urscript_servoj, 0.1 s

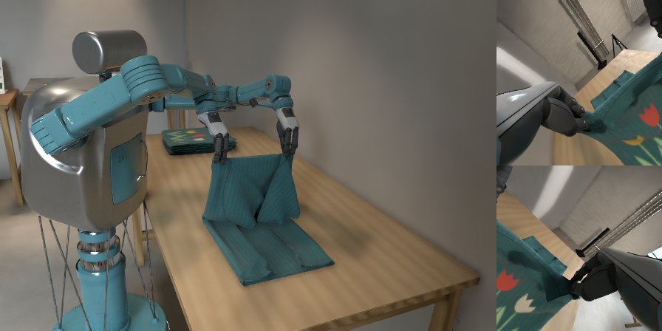R joints 132 5 -106 99 -87 108 -40, 475 -62 251, 5 -8 -100, 58 -81 9, 0, tips 17 39 124, 21 53 126, 2 47 123. L joints 98 21 -66 64 88 -69 -15, 653 66 250, 5 -7 -100, -57 81 -9, 0, tips 17 -36 125, 21 -51 126, 7 -50 124. Torso joints 246. Base. Camera 791 -1107 649, -20 91 -36, 97 23 3
servoj([2.2983, 0.0918, -1.8419, 1.7336, -1.5157, 1.8794, -0.7029]) # right
rq_move(255) # right
set_thumb([0.017, 0.039, 0.124]) # right
set_index([0.021, 0.053, 0.126]) # right
set_middle([0.002, 0.047, 0.123]) # right
servoj([1.7152, 0.3633, -1.1505, 1.1135, 1.5299, -1.2024, -0.2547]) # left
rq_move(255) # left
set_thumb([0.017, -0.036, 0.125]) # left
set_index([0.021, -0.051, 0.126]) # left
set_middle([0.007, -0.050, 0.124]) # left
set_torso([0.246])
set_base([0.000, 0.000, 0.0000])

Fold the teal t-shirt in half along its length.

servoj([2.2998, 0.0575, -1.8237, 1.7349, -1.4905, 1.8927, -0.6660]) # right
set_thumb([0.021, 0.076, 0.104]) # right
set_index([0.019, 0.028, 0.112]) # right
set_middle([0.005, 0.040, 0.119]) # right
servoj([1.7027, 0.4205, -1.1414, 1.1954, 1.5325, -1.2140, -0.2283]) # left
set_thumb([0.020, -0.075, 0.105]) # left
set_index([0.018, -0.026, 0.112]) # left
set_middle([0.005, -0.041, 0.118]) # left
set_base([0.009, -0.010, 0.0018])
